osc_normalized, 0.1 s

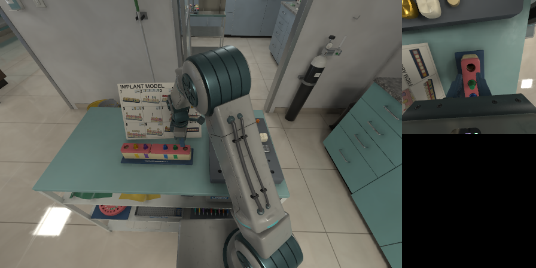R 502 226 123, -1 0 -100, -100 5 1, 30. Base. Camera 2 149 737, 66 -1 -75, -2 -100 0

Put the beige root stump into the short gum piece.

[0.008, -0.135, 0.002, 0.007, 0.005, 0.001, 0.34, 0.000, 0.000, 0.000]
